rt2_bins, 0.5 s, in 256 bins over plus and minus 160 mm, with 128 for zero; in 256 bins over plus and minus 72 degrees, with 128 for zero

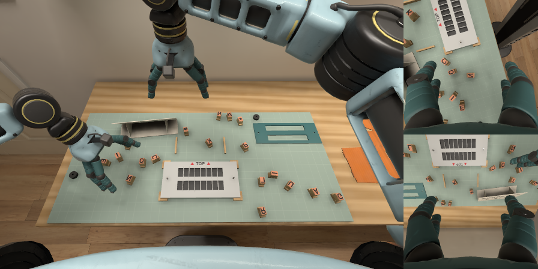R 471 59 1096, 0 0 -100, 0 100 0, 112, tips 19 -66 131, 19 66 131, -19 66 131, -19 -66 131. L 330 221 957, -12 -41 -90, -96 28 0, 112, tips 19 66 131, 19 -66 131, -19 -66 131, -19 66 131. Base. Head 0 57. Camera 123 2 1429, 54 0 -84, 0 -100 0

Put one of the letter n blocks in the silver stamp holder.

0 138 120 110 128 133 109 62 128 143 128 128 115 128 128 115 128 128 141 128 128 128 122 128 128 128 64 128 113 128 128 142 128 128 142 128 128 114 128 128 128 128 128 128
